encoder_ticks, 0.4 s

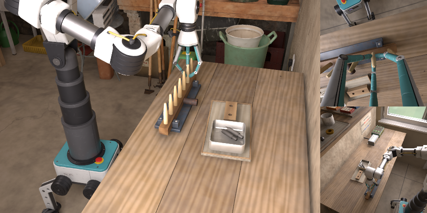R joints 68 15 -79 103 68 -98 44, 519 70 81, 0 1 -100, 78 63 1, 8, tips 0 -10 195, 9 5 197, -9 6 196. Torso joints 368. Base. Camera 675 -1100 735, -19 80 -57, 98 21 -4
2820,2220,1151,3215,2823,927,2554,8,0,-10,195,9,5,197,-9,6,196,368,0,0,2048

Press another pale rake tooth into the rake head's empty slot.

2821,2219,1151,3214,2824,927,2553,19,0,-15,195,13,7,197,-13,8,197,368,0,0,2048
